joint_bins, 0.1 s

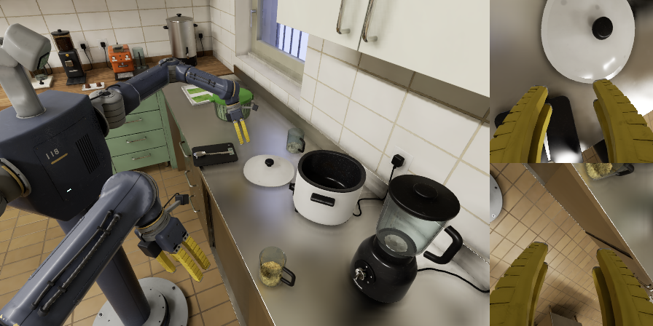R joints 89 43 -75 125 -143 120 139, 538 -178 232, 34 4 -94, 93 -18 33, 63. L joints 80 93 -85 114 110 -76 -113, 462 554 125, 34 -14 -93, 37 -89 27, 59. Camera 759 -474 802, -22 76 -61, 96 28 0

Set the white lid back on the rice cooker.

128 128 128 128 128 128 128 144 129 114 131 125 119 114 140 156
